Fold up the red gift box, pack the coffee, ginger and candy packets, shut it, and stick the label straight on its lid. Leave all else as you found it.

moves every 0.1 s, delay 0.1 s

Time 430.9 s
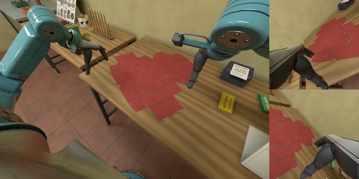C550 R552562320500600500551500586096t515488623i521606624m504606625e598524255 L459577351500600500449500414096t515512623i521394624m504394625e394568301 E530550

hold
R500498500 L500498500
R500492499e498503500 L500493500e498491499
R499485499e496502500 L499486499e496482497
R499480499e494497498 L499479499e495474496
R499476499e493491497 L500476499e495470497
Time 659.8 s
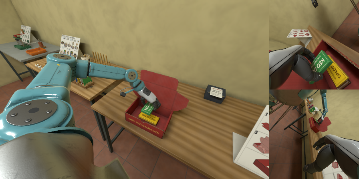C537 R598617212516593532460476589070t515504624i521589626m504589625e584535121 L523616361516597520414504551049t513488625i521424625m505423625e433547344 E551538

L501499500
Lt504469493
hold
hold
L499516500e505501502
L499533500e509505503
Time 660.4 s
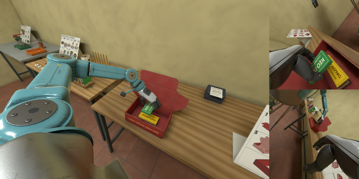C537 R598617212516593532460476589070t515504624i521589626m504589625e584535121 L523621361516597520414504551049t515487624i521424625m505423625e434547344 E551538

L499539500
L499536499
L499528499
L500519500
L500509501
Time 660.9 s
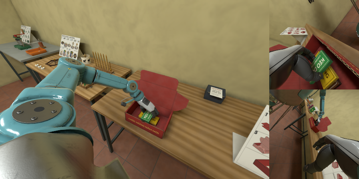C537 R598617212516593532460476589070t515504624i521589626m504589625e584536121 L523635361516597520414504551049t515487624i521424625m505423625e439552345 E551538

L500503500
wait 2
L500501500t501484498i499510498m500506498
Lt501500500i500501500m500501500
Lt500501500i500499500m500499500
Lt500501500i500498500m500498500
Lt500501500i500498500m500498500
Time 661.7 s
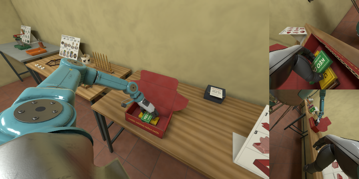C537 R598617212516593532460476589070t515504624i521589626m504589625e584536121 L523636361516596521414504551053t514490624i521421625m505421625e439552345 E551538

Lt500502500i500497500m500497500
Lt501506500i500493500m500494500
Lt501505500i500494500
hold
Lm499498500
Lt501501500
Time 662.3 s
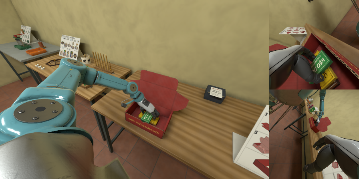C537 R598617212516593532460476589070t515504624i521589626m504589625e584536121 L523636361516597521414503551064t514493624i521415625m504415625e439552345 E551538

Lt502501500
L500498500t502500500
L500493500
L500484500t501499500
L501475500t499498500
L500467500
L500461500
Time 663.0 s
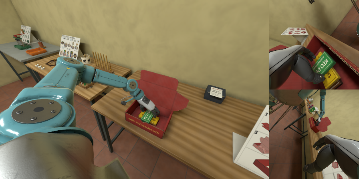C537 R598617212516593532460476589070t515504624i521589626m504589625e584536121 L523628361516596520414504551063t516493624i521415625m504415625e436549344 E551538

L500467500
L501483500
hold
L500500500
hold
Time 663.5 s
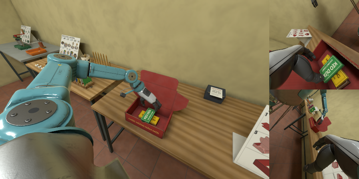C537 R598617212516593532460476589070t515504624i521589626m504589625e584536121 L523618361516597520414504551062t515492624i521415625m504414625e433547344 E551538

hold
hold
Re497505497
hold
Re496507496
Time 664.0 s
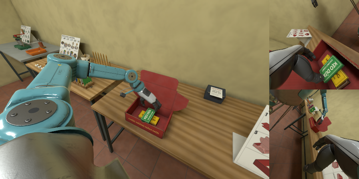C537 R598617212516593532460476589070t515504624i521589626m504589625e584537120 L523618361516597520414504551062t515492624i521415625m504414625e433547344 E551538

hold
Re497506497
hold
Re497507497
Le502498501
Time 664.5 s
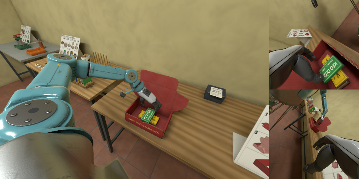C537 R598617211516593532460476589070t515504624i521589626m504589625e582539119 L523617361516597520414504551062t515492624i521415625m504414625e433546344 E551538

Re496507497 Le501497500
R501500502501501500500t500503500i500499500m500498500
R505500518506511501500t500508500i500494500m500492500
R510501536512523503500t500512500i500489500m500488500
R513502544516529503500t500512500i500489500m500488500
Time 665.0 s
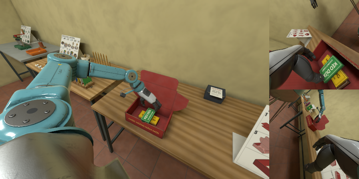C537 R600617219520591537475468591058t515510624i521584626m504582625e585543121 L523618361516597520414504551062t515492624i521415625m504414625e434546344 E551538

R514501545516530503500t500511500i500489500m500493500
R513498547518530503500t500503500i500495500m500495500e536518538
R513500547517531503500t500502500i500495500m500496500e540522552
R515500549517532502500t500499500m500499500
R514502549517532503500t500507499i500493499m500498499
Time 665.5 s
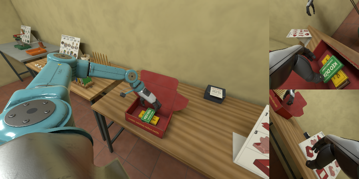C537 R608617244538580547525442578039t515519624i521573626m504573625e602554143 L523617361516597520414504551062t515492624i521415625m504414625e433546344 E551538

R513501550518532503500t500502500i500499500m500499500
R513501549518532503500t500506499i500497499m500497499e509544577
R508501535513524502500t500499500i500503500m500500501
R503500516
R501499503501504500500m500501500
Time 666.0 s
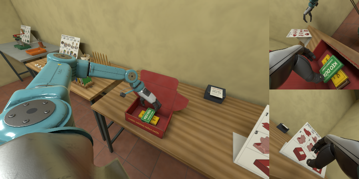C537 R614617263555571544555429544035t515522624i521572625m504572626e607571172 L523617361516597520414504551062t515492624i521415625m504414625e433546344 E551538

R500500500500501500500
hold
hold
hold
B499505506
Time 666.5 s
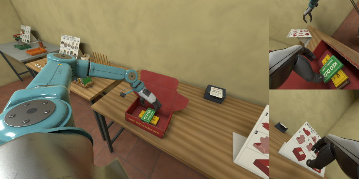C537 R614617263555571544555429544036t515521624i521572625m504572625e607571173 L523617361516597520414504551062t515492624i521415625m504414625e433546344 E551538

B497516519
B493531535
B490544549
B487552559
R499499500 B486555564
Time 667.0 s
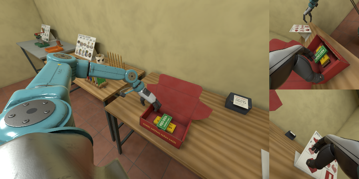C537 R614617263555571544555429544036t515521624i521572625m504572625e607571172 L523617361516597520414504551062t515492624i521415625m504414625e433546344 E551538

B486555564
B487550558
B490541548
B493529534
B497515518
